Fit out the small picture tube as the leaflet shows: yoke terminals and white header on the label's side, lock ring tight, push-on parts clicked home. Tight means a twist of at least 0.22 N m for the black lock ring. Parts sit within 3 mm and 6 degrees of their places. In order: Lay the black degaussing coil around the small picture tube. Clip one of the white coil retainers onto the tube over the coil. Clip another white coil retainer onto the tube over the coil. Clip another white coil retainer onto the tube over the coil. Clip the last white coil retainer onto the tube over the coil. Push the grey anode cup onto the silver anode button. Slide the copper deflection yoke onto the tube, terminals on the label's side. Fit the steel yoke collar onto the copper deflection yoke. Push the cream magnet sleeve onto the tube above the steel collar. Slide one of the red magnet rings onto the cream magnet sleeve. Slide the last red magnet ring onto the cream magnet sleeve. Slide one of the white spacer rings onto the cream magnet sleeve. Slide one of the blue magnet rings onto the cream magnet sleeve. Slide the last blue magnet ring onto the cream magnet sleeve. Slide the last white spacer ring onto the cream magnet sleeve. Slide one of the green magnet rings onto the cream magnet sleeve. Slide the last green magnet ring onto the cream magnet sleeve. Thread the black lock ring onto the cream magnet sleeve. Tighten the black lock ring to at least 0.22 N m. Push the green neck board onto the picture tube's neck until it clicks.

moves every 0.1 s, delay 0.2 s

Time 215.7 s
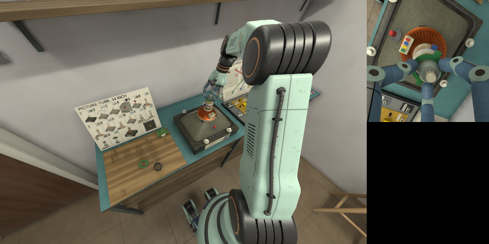C551 R538611389482598491455500589033t500476646i522512647m478512647e542525312

R497500498501500498500
R496500498502500497500
R497501498502500496500
R497502498503500495500
R497504498503500493500
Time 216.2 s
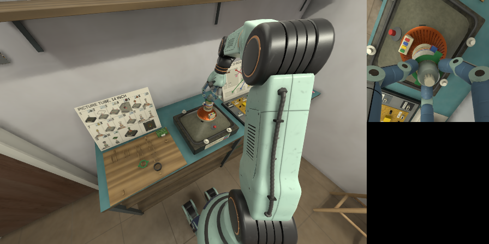C551 R537611388486599493455500589033t500477646i521513647m477512647e541524310

R498505498504500492500
R499507499503500494500
R500507499502500496500
R500508500
R500508500500500499500
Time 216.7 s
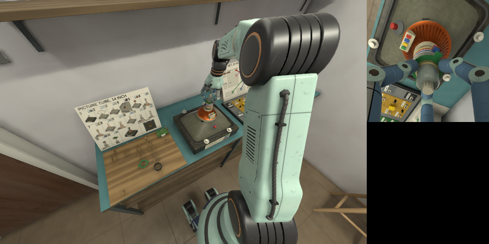C551 R537614388497600499455499589033t500477646i521513647m477512647e538522307

R500506500
hold
hold
hold
Ri487492493m515493493
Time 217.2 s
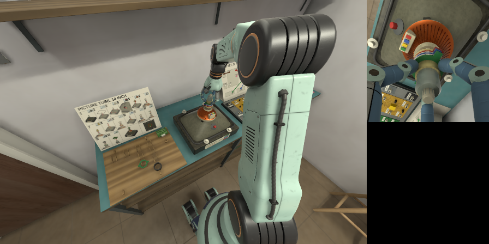C551 R537616388499600500455500589033t500477646i521513647m477512647e538523308

Rt500503498i493496496m508496496
Rt500495500i502501499m500501499
Rt500491501i506503500m495504500
Rt500491501i507504500m494505500
Rm495504500
Rt500499500i502501500m498501500
hold
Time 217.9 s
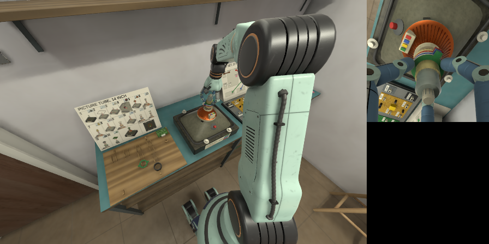C551 R537617388499600500455500589044t500469646i526515646m474515647e538523308

R500494500
R500481500
R498471500
R494467498
R484472496
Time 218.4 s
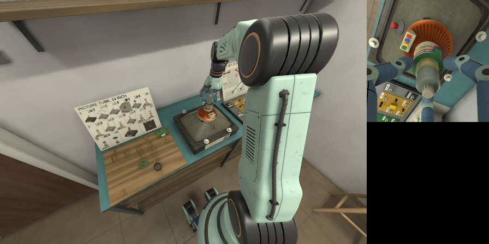C551 R537613388499600500455500589048t500468646i528516646m472516647e538522307

R468482492
R456496488
R451505485
R451510482500499500500
R453514480
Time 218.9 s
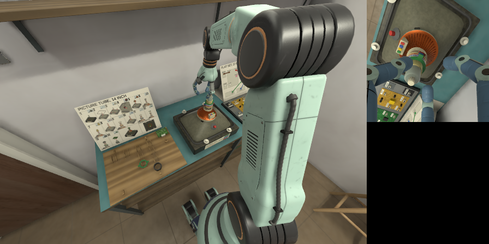C551 R524602385499600500455500589048t500468646i528516646m472516647e534519302

R454517477
R456520475
R459522474
R461524473
R464525471
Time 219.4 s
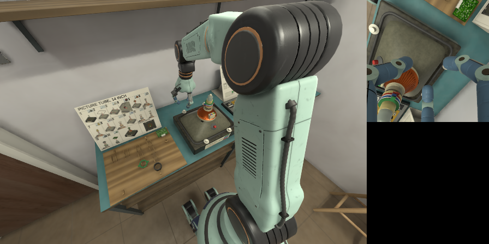C551 R499610374500600500454500589048t500468646i528516646m472516647e527518297

R465527470
R466529469500499500500
R468529469
R468530468
R468529468
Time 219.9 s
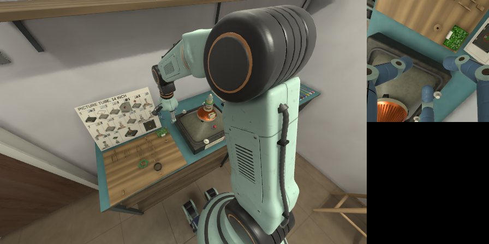C551 R479624358500600500454500589048t500468646i528516646m472516647e520519295

R468530468
R469530468
R468530468
R469529469
R468530468499499500500
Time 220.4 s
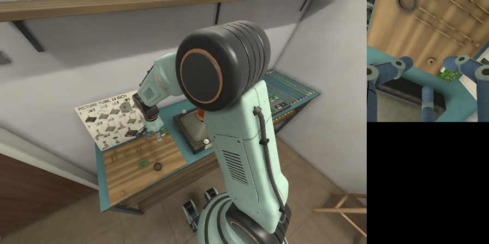C551 R461641341500600500454500589048t500468646i528516646m472516647e510523295

R469531468
R471532471
R475534475
R482532481
R491524491
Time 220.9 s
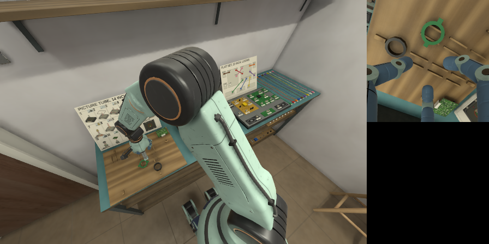C551 R444657325501600500453500588048t500468646i528516646m472516647e495531295

R497516497
R500507500
R501502500
hold
hold
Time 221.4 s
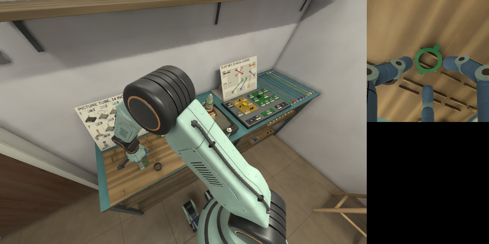C551 R439669319500600500453500588048t500468646i528516646m472516647e488538296

R500510500501500500500
R499519500
R499520500
R500515501
R501508500
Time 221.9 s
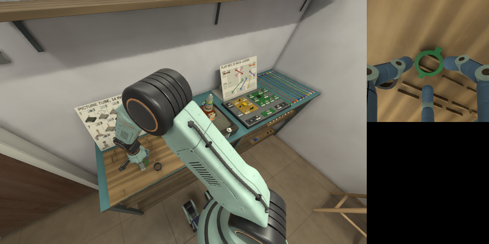C551 R439673319500600500453500588048t500468646i528516646m472516647e486541297

hold
R500500500
hold
Rt500506500i496497500m505497500
Rt500512500i490494500m511494500
Rt500511500
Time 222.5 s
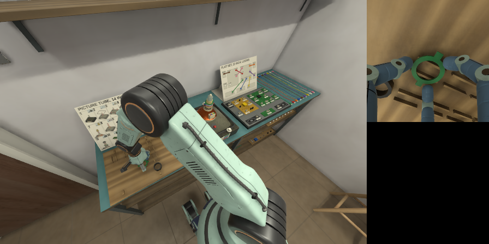C551 R439677320500600500453500588048t500468646i528516646m472516647e484543298

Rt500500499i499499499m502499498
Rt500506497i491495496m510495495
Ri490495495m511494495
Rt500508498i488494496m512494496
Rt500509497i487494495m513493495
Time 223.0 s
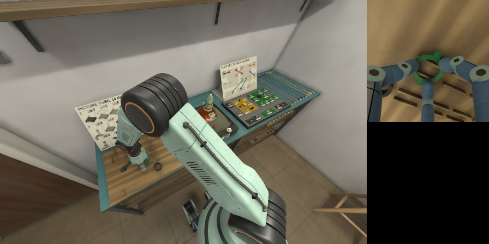C551 R439677320500600501453499588034t500477646i523512646m478512646e484543298

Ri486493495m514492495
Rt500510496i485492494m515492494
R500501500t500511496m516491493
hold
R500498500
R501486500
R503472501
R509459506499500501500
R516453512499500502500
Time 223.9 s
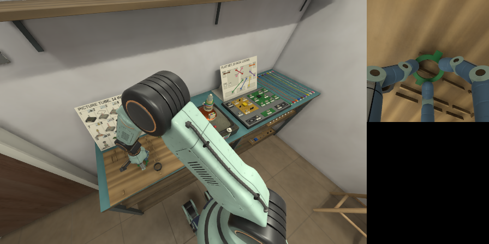C551 R440672320500600500453500588033t500477646i523512647m478512647e486541297

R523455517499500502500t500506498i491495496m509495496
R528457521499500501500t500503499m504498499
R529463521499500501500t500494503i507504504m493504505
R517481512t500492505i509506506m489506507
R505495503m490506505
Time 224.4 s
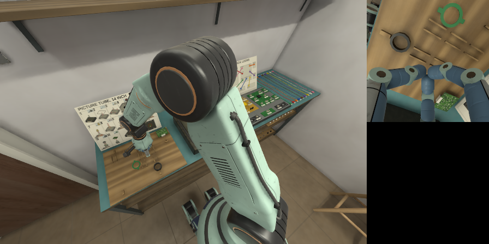C551 R451649328496600499453499588002t500489642i508504641m494504640e502526294

Rt500497502
R500499500500500500500t500495500i505503501m494503501
R500489500500498500500t500488499i511506500m489506500
R498478500500496500500t500489500
R491478497500493500500i507504500
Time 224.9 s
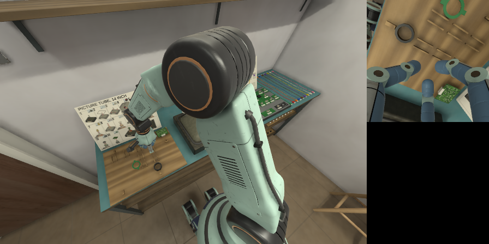C551 R454645329496600499453499588026t500479647i518511647m481511647e507523293

R484486493500491499500m497502500
R473500489501488499500
R465514486501484499500
R463525485500482499500
R465532486500482499500
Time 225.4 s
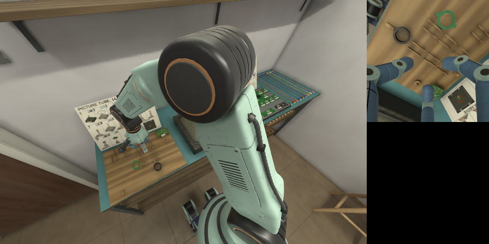C551 R444639326497600499438499578046t500469647i527515646m473515646e506522290

R472538489501482500500
R477542491501482500500
R485543494501483500500
R491540496501484500500
R496532498500489500500
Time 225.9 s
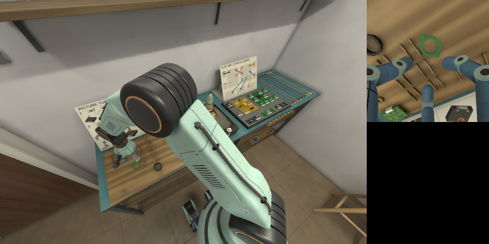C551 R429658320500600499415500553046t500469647i527515646m473515646e488536293

R499521499500494500500
R500511500
hold
hold
hold
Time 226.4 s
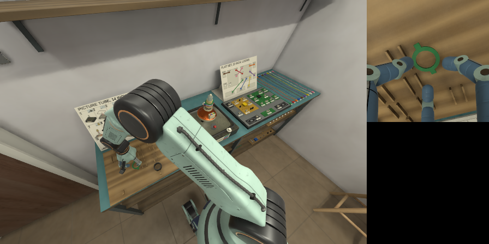C551 R427671319501600500408501540046t500469647i527515646m473515646e481545296

R502508499500503501500
R504517498501506501500
R503518499
R501515500500502500500
R501509500
R500503500
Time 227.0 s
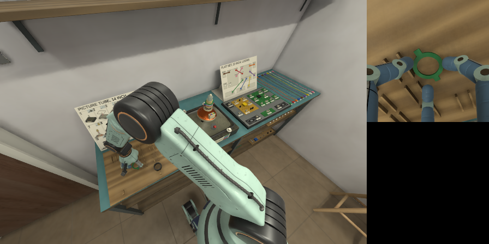C551 R428676319500600500411500545046t500469647i527515646m473515646e479547297

hold
hold
Rt500506500i495497500m505497500
Rt500505500i497498500m503498500
Rt500505498i494497498m505497498
Rt500509497i489494496m511494496
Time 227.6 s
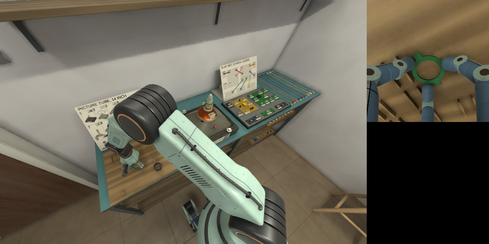C551 R428679319500600500411500546041t500472647i525514647m475514646e479549297

Rt500511496i485492494m514492494
hold
R500500500
hold
hold
R500499500
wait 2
